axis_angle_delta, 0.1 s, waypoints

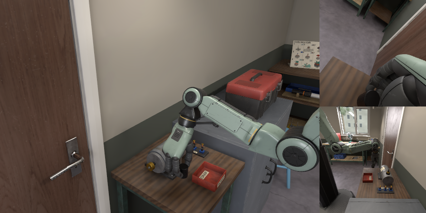R 535 203 103, 5 -23 -97, -17 96 -24, 28, tips 19 32 148, 31 81 150, 8 79 149, -14 52 67. Camera -17 660 673, 77 -49 -41, -54 -84 1

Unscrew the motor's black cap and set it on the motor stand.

position: -0.3 0.2 -1.7; rotation: 0.83 0.51 -0.22 0.3; gripper: 1.3; thumb: 0.3 2.0 -0.5; index: -0.2 -1.4 -0.4; middle: 0.0 -1.0 -0.4; ring: 0.0 -0.1 0.1
